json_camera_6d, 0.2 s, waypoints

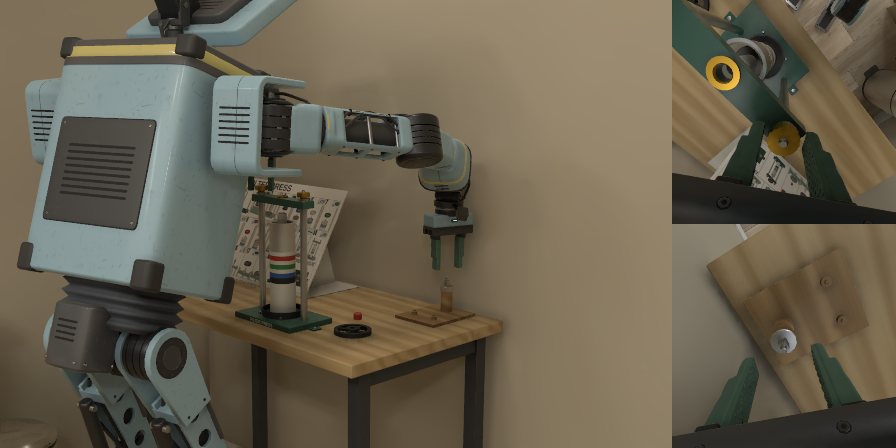R 263 94 2157, 0 99 16, -88 7 -46, 51. L -175 -90 2128, 0 99 17, -98 -3 20, 37. Base. Camera 570, 0 -99 -16
{"right": {"position": [0.263, 0.094, 2.157], "rotation": [0.470, 0.147, -0.871, -0.883, 0.075, -0.464], "gripper": 0.051}, "left": {"position": [-0.175, -0.090, 2.128], "rotation": [-0.205, 0.164, -0.965, -0.979, -0.034, 0.203], "gripper": 0.037}, "base": [0.000, 0.000, 0.000]}

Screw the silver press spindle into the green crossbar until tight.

{"right": {"position": [0.264, 0.094, 2.157], "rotation": [0.469, 0.147, -0.871, -0.883, 0.075, -0.463], "gripper": 0.051}, "left": {"position": [-0.174, -0.090, 2.128], "rotation": [0.279, 0.161, -0.947, -0.960, 0.046, -0.275], "gripper": 0.037}, "base": [0.000, 0.000, 0.000]}
